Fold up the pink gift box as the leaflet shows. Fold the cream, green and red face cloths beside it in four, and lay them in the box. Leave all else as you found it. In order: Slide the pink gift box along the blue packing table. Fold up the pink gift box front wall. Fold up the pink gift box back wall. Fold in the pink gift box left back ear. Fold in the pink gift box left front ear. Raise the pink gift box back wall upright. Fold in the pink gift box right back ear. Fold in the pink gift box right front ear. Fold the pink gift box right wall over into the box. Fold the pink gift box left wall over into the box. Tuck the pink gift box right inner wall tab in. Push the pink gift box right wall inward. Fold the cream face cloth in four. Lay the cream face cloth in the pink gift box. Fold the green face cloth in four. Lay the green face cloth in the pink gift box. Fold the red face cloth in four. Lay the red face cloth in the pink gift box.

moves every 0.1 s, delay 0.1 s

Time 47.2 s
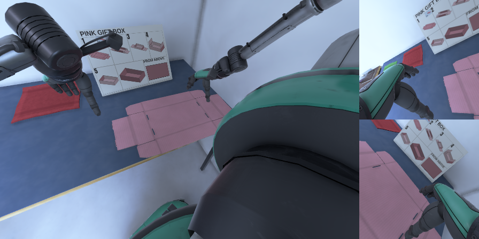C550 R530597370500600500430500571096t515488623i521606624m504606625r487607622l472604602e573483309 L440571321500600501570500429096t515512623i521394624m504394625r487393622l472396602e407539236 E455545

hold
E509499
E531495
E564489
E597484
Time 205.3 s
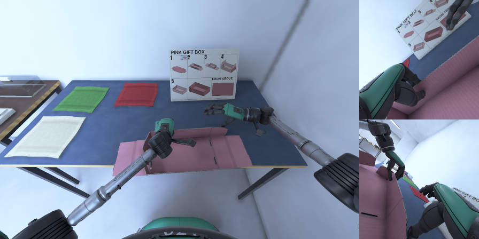C548 R541625359436574518428433520096t515488623i521606624m504607625r487607621l472605602e594577272 L488630345499594535498535406000t515465624i522450626m504450623r488452621l472450609e425601248 E500544

hold
hold
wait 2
R501501493
R501501485
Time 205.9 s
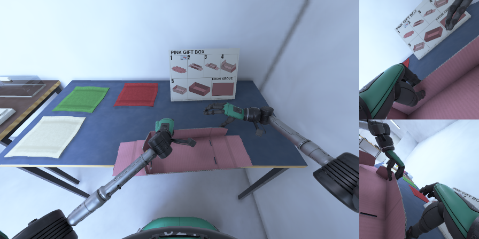C548 R541625359436574518428433520096t515488623i521606624m504607625r487607621l472605602e595578271 L489630345500594535498535406000t515465624i521450626m504450623r488452621l472450609e425601248 E500544

R502501484500499500500
R501501487500497500500
R501500490500497500500
R501500490500497500500
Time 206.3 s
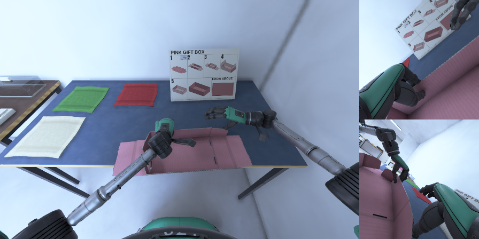C548 R542625352435574517428433518096t515488623i521606624m504607625r487607621l472605602e599578267 L488630345499594535498535406000t515465624i521450626m504450623r488452621l472450609e425601248 E500544

R500500489499497500500t500499500
R498500489499497500500 Li499509496r500502499l501501500
R497500489500497500500
R497500489500496501500
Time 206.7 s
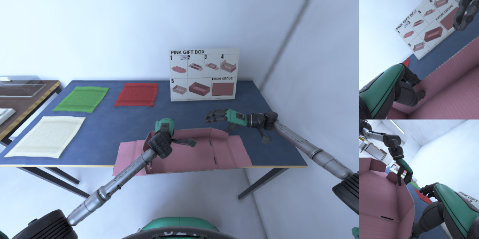C548 R541625347435575513427433515096t514487623i521606624m504607625r487607621l472605602e601578264 L488630345499594535498535406000t515464624i522450625m504450623r488452621l472450609e425601248 E500544

R496500490500496501500
R495499491500497500500
R494500491500497500500t502501500 Ll502503499
R493500490500497500500
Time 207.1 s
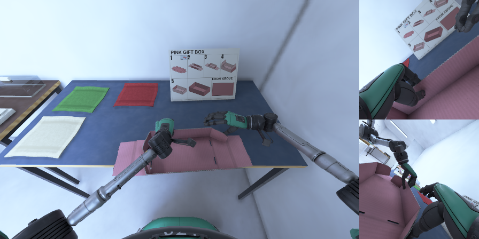C548 R540625343434574511427433511096t514487623i521606624m504607625r487607621l472605602e602578263 L488630345499594535498535406000t515464624i522450625m504450623r488452621l472450609e425601248 E500544

R490500488499496500500
R486500486499495500500
R482500487500494500500t502501501
R480500490500494500500
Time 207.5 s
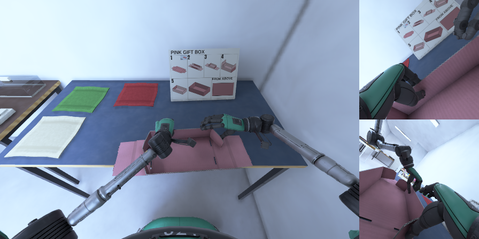C548 R534625337433574505426433505096t515487622i521606624m504607625r487607621l472605602e602579261 L488630345499594535498535406000t515464624i522450625m504450623r488452621l473450610e425601248 E500544

R479500493500494500500t502502501
R479499496499494500500
R478500500e491501510
R479500504500498500500
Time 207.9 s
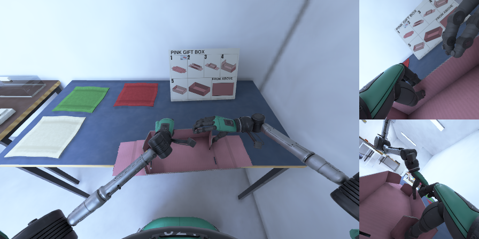C548 R525625335433574500426433500096t516488623i521606624m504607625r487607621l472605602e599580264 L488630345499594535498535406000t515464624i522450625m504450623r488452621l473450609e425601248 E500544

R480500508
R482500510 Li498508497m501502499l501503499
R488500507
Rt499502500
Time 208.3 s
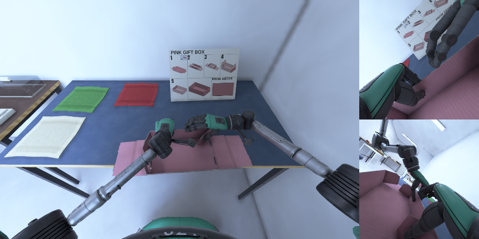C548 R518625338433575499425433499096t517488623i521606624m504607625r487607621l472605602e594581268 L488630345499594535498535406000t515464624i521450625m505450623r488452621l472450610e425601248 E500544

hold
hold
Rt498500500
hold
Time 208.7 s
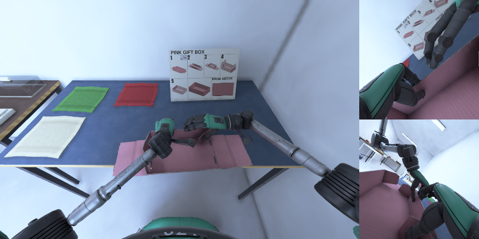C548 R518625338433574499426433499096t516489623i521606624m504607625r487607621l472605602e594581268 L488630346499594535498535406000t515464624i520450626m505450623r488452621l472450609e425601248 E500544

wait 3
Rt499501500
Rt499502500
hold
hold
Rt499502501 Lt501485495r500502499l503503499
Rt499502501
Rt499503500
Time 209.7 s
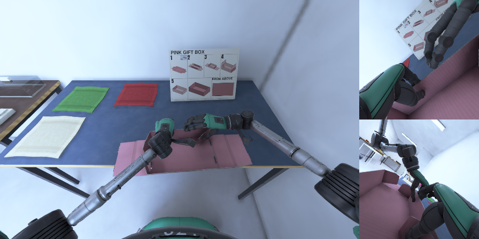C548 R518625338433574499426433499096t515489623i521606624m504607625r487607621l472605602e594581268 L488630346499594535498535406000t515464624i520450626m505450623r487452621l472451610e425601248 E500544

hold
Rt500502500
hold
hold
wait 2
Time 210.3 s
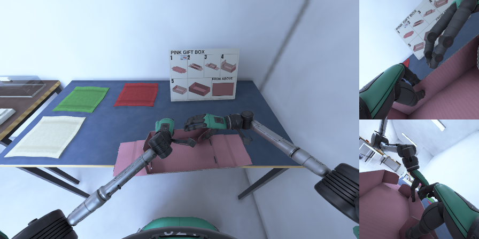C548 R518625338433574499426433499096t515491623i521606624m504607625r487607621l472605602e594581268 L488630346499594535498535406000t515464624i520450625m505450623r487452621l472451609e425601248 E500544

Rt500501500 Lt501486495l501503498
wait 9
R508500497
R516500493
R520500492
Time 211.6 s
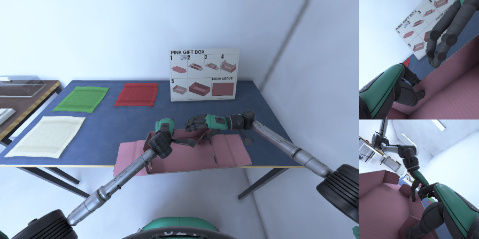C548 R521625336433575499426433499096t516492623i521606624m504607625r487607621l472605602e596581266 L489630345499594535498535406000t515464624i520450625m505450623r487452621l472451609e425601248 E500544

R521500492
R526501490500502500500t500498501
R531502488500503500500t500497500e520492483
R534502487500503500500t500497500
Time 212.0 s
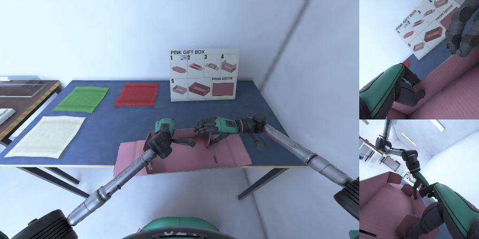C548 R532625332433575501425433501096t515490623i521606624m504607625r487607621l472605602e603579260 L489630346499594535498535406000t515464624i520450625m505450623r487452621l472451609e425601248 E500544

R534503486499503500500
R530502480499503501500t500499500
R526502474500502500500
R524502470500502500500
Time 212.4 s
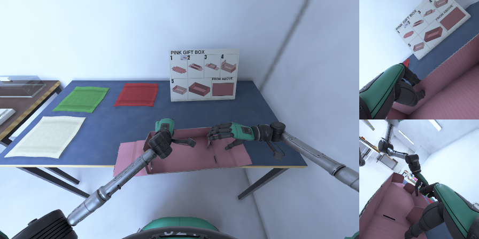C548 R545626324433574504426433504096t515488623i521606624m504607625r487607621l472605602e611575250 L488630346499594535498535406000t515464624i520450625m505450623r487452621l472451609e425601248 E500544

R523502469500502500500e515493468
R523502469500502500500e511496467
R521502469500502500500e509496468
R513502468e507496469
